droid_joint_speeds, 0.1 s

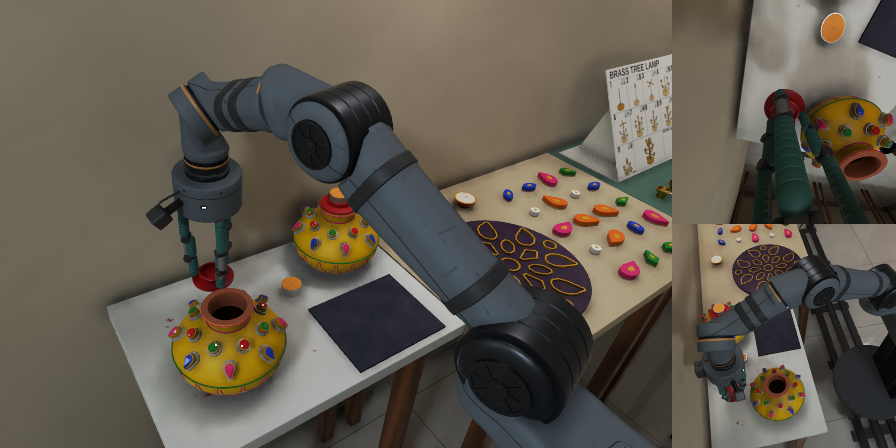R joints 2 -18 52 58 -23 78 24, 697 126 847, 6 1 -100, -50 -86 -4, 46. Torso joints 666. Base. Camera 69 353 1426, 64 -49 -59, -56 -82 7

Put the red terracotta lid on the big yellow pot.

[-0.01, -0.12, -0.58, 0.35, -0.12, 0.30, 0.02, 0.70, 0.000, 0.000, 0.000, 0.00]
